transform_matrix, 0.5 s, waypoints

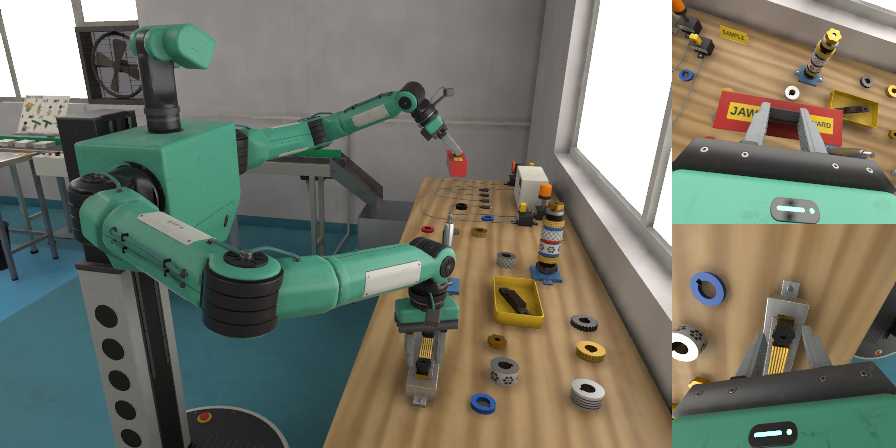R 655 -141 892, 0 0 -100, -94 -35 0, 45. L 683 518 1165, 68 8 -73, 11 -99 0, 35. Base. Camera 695 -944 1467, -24 91 -35, 97 25 -1
right matrix: 0.348 -0.938 0.003 0.655 -0.938 -0.348 0.001 -0.141 0.001 -0.003 -1.000 0.892; gripper: 0.045
left matrix: 0.725 0.113 0.679 0.683 0.085 -0.994 0.076 0.518 0.683 0.003 -0.730 1.165; gripper: 0.035
base: 0.000 0.000 0.000

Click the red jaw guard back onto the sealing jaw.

right matrix: 0.607 -0.775 0.176 0.642 -0.788 -0.616 0.002 -0.207 0.106 -0.140 -0.984 0.937; gripper: 0.106
left matrix: 0.723 0.114 0.681 0.716 0.084 -0.993 0.077 0.399 0.685 0.001 -0.728 1.162; gripper: 0.025
base: 0.000 0.000 0.001
